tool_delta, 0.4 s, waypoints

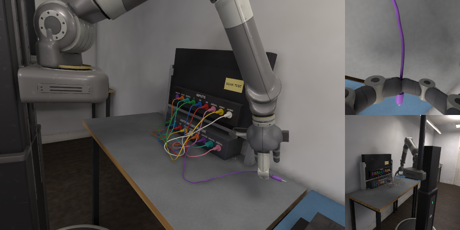R 341 320 531, 28 96 0, 46 -14 88, 0, tips 0 -12 158, 30 94 176, 0 7 161, -30 101 174. Base. Camera 391, 3 28 96, 99 -11 0

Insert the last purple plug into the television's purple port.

R544483418495502474500t500518488i500501500m500472478r500496502 B500500500
